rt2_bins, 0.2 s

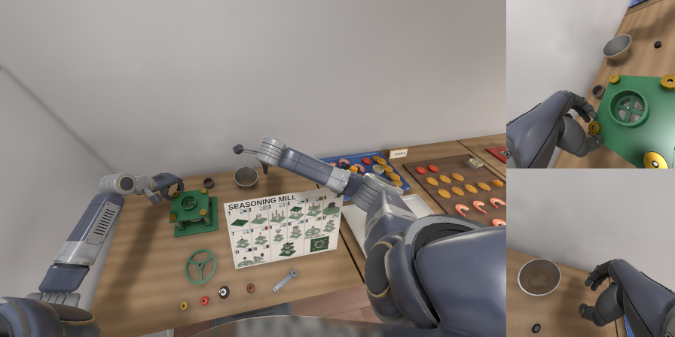R 523 -139 223, 0 0 -100, 93 -37 0, 32, tips 15 23 124, 24 70 125, 6 70 126, -10 40 66, -21 39 59. L 511 250 138, -1 1 -100, -78 62 2, 30, tips 15 -24 124, 24 -69 126, 6 -69 125, -10 -41 66, -21 -38 59. Base. Camera 108 -12 762, 61 -10 -79, -17 -99 0

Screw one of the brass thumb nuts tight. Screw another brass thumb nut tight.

0 128 128 128 128 128 128 171 128 128 128 128 128 128 128 128 128 128 128 128 128 128 128 128 128 128 127 126 203 175 128 128 128 128 128 128 128 128 128 128 128 128 128 127 129 128 128 128
